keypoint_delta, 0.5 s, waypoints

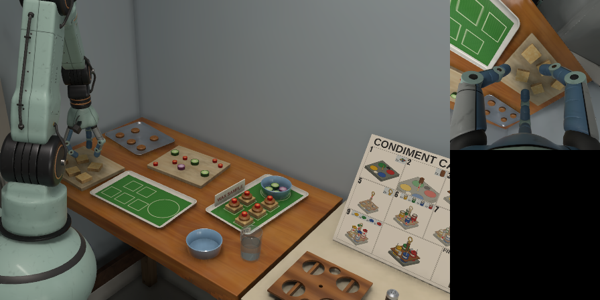R -402 755 1365, 1 100 0, -90 1 44, 55, tips 0 -36 146, 31 18 146, -31 18 147. Base. Camera 1663, 1 48 88, 100 -3 0

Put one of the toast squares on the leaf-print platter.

R388545578504500501493499499t500500500i500500500m499500499 B500500500
